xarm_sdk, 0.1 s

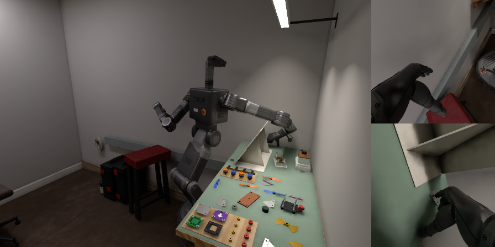R 475 -243 863, 34 37 -87, -75 66 -2, 68, tips 15 -10 124, 15 104 124, 6 43 74, -10 40 66, -21 39 59. L -100 492 953, 0 0 -100, -100 0 0, 96, tips 15 12 123, 21 -106 124, 4 -106 125, -13 -107 122, -28 -104 102. Base. Camera -978 -1172 1463, 52 81 -25, 84 -54 0
right.set_servo_cartesian([475.3, -242.9, 863.2, -178.9, 30.1, -130.4])
right.set_gripper_position(602)
right.move_thumb(15.4, -9.5, 123.8)
right.move_index(14.8, 103.5, 124.4)
right.move_middle(6.3, 43.3, 73.8)
right.move_ring(-10.2, 40.2, 65.6)
right.move_little(-21.1, 39.0, 59.5)
left.set_servo_cartesian([-100.1, 492.0, 953.3, -180.0, -0.1, -90.0])
left.set_gripper_position(850)
left.move_thumb(15.1, 12.0, 123.1)
left.move_index(21.1, -105.7, 124.2)
left.move_middle(4.0, -106.2, 125.3)
left.move_ring(-12.5, -106.9, 121.5)
left.move_little(-28.1, -104.4, 102.2)
base.move(0.0, 0.0, 0.0)

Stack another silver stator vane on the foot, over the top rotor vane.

right.set_servo_cartesian([478.5, -259.1, 863.0, -179.0, 29.2, -132.3])
right.set_gripper_position(499)
right.move_thumb(15.4, 2.2, 124.3)
right.move_index(15.2, 102.4, 124.4)
right.move_middle(6.3, 43.3, 73.2)
right.move_ring(-10.3, 40.3, 65.2)
right.move_little(-20.8, 39.0, 59.5)
left.set_servo_cartesian([-100.3, 492.0, 953.2, -180.0, -0.1, -89.9])
